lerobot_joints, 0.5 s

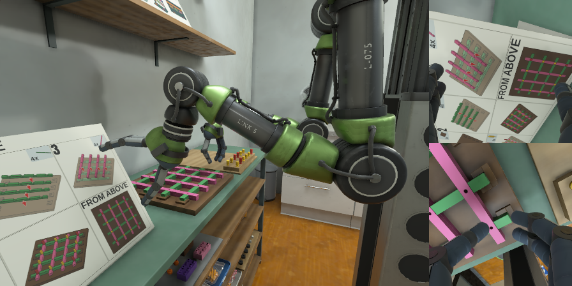R joints -2 -2 115 35 -93 124, 461 -146 84, -1 -1 -100, -41 -91 1, 26, tips 0 -22 145, 12 21 147, -12 21 147. L joints 12 -15 135 0 -104 0, 471 302 167, 81 17 -56, -55 -12 -83, 126, tips 0 75 145, 12 -74 147, -12 -74 147. Torso joints 663. Base. Camera 101 659 336, 40 -89 -21, -91 -41 0
{"right_j1.pos": -2.0, "right_j2.pos": -2.2, "right_j3.pos": 115.4, "right_j4.pos": 35.0, "right_j5.pos": -92.7, "right_j6.pos": 124.5, "right_grip.pos": 21, "right_thumb_x.pos": 0.0, "right_thumb_y.pos": -22.3, "right_thumb_z.pos": 145.1, "right_index_x.pos": 11.5, "right_index_y.pos": 20.9, "right_index_z.pos": 146.7, "right_middle_x.pos": -11.5, "right_middle_y.pos": 21.2, "right_middle_z.pos": 146.9, "left_j1.pos": 11.8, "left_j2.pos": -15.3, "left_j3.pos": 135.3, "left_j4.pos": 0.1, "left_j5.pos": -104.2, "left_j6.pos": 0.1, "left_grip.pos": 100, "left_thumb_x.pos": 0.0, "left_thumb_y.pos": 75.2, "left_thumb_z.pos": 145.4, "left_index_x.pos": 11.5, "left_index_y.pos": -74.1, "left_index_z.pos": 146.5, "left_middle_x.pos": -11.5, "left_middle_y.pos": -74.1, "left_middle_z.pos": 146.5, "t1.pos": 662.5, "forward.pos": 0.0, "left.pos": 0.0, "turn_left.pos": 0.0}

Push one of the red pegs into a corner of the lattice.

{"right_j1.pos": 19.7, "right_j2.pos": -8.5, "right_j3.pos": 121.5, "right_j4.pos": 38.1, "right_j5.pos": -97.5, "right_j6.pos": 117.3, "right_grip.pos": 21, "right_thumb_x.pos": 0.0, "right_thumb_y.pos": -23.2, "right_thumb_z.pos": 145.4, "right_index_x.pos": 11.5, "right_index_y.pos": 21.5, "right_index_z.pos": 147.1, "right_middle_x.pos": -11.5, "right_middle_y.pos": 21.7, "right_middle_z.pos": 147.2, "left_j1.pos": 11.7, "left_j2.pos": -15.2, "left_j3.pos": 135.2, "left_j4.pos": 0.0, "left_j5.pos": -104.3, "left_j6.pos": 0.2, "left_grip.pos": 100, "left_thumb_x.pos": 0.0, "left_thumb_y.pos": 75.2, "left_thumb_z.pos": 145.4, "left_index_x.pos": 11.5, "left_index_y.pos": -74.1, "left_index_z.pos": 146.5, "left_middle_x.pos": -11.5, "left_middle_y.pos": -74.1, "left_middle_z.pos": 146.5, "t1.pos": 662.5, "forward.pos": 0.0, "left.pos": -0.2, "turn_left.pos": 0.0}
